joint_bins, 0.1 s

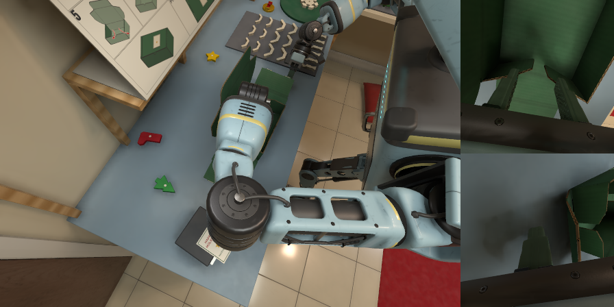R joints 80 78 -86 120 -68 39 -158, 363 -239 26, 5 71 -71, 4 71 71, 0. L joints 118 27 -106 110 -93 75 -11, 434 87 77, 1 0 -100, -100 7 -1, 52. Torso joints 422. Base. Camera 369 444 726, 12 -40 -91, -93 -38 5

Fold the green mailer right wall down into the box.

131 125 129 133 120 128 142 93 128 128 128 128 128 128 128 125 128 128 128 128
